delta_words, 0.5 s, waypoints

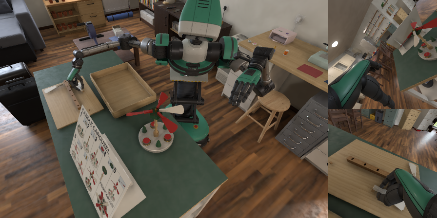R -552 803 904, 30 94 -18, -80 15 -58, 6, tips 15 31 124, 15 61 126, 7 43 74, -10 40 66, -21 39 60. L 330 525 537, -9 90 -42, 70 35 62, 96, tips 15 12 123, 21 -106 124, 4 -106 125, -13 -107 122, -28 -104 102. Base. Camera 834, 2 74 67, 100 -2 0

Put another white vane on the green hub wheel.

R right 0 close 6t501509498i502488497m500500500r500500500l500500498 L right 0i500500500m500500500 B500500500
